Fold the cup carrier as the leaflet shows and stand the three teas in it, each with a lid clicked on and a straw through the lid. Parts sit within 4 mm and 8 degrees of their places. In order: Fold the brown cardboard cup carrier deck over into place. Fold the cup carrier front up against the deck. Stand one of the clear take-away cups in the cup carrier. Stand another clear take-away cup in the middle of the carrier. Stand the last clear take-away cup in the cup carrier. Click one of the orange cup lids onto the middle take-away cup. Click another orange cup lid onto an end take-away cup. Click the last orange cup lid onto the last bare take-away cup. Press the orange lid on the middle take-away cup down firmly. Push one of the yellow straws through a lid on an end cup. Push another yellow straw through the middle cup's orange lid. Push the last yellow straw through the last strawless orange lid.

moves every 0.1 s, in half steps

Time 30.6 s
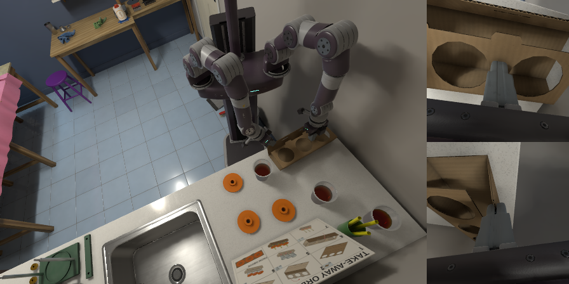C559 R539736376556583503455527585001e493622392 L585737380504600492589500545000e577611395

L490500518
hold
hold
hold
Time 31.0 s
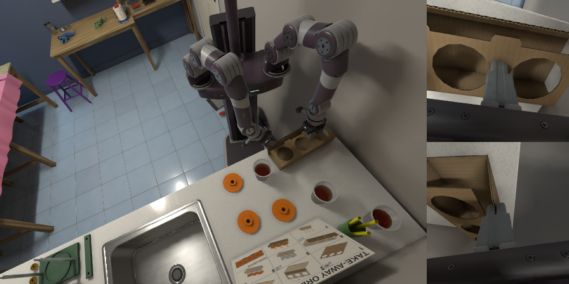C559 R539736376556583503455527585001e493622392 L584737382504600492589500545000e577611396

R504498495515500507500 L496498507
R506496490526500512500 L495498509
R507496485531500516500 L495500506
R506496484529500515500
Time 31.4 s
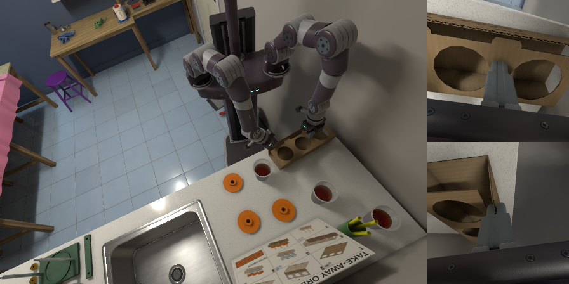C559 R540735374549586515453511588001e495623389 L584737383504600492589500545000e577611396

R505498485525500514500
R504498490521502513500
R504498493519502511500
R505500491518502510500
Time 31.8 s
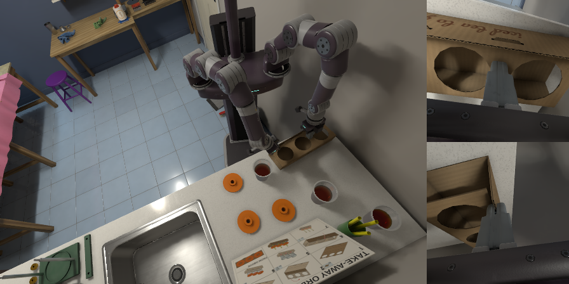C559 R542735371540586531453490588001e496629385 L583737383504600492589500545000e577611396

R505500491518500510500
R504500490516500509500
R502500494510502506500
hold
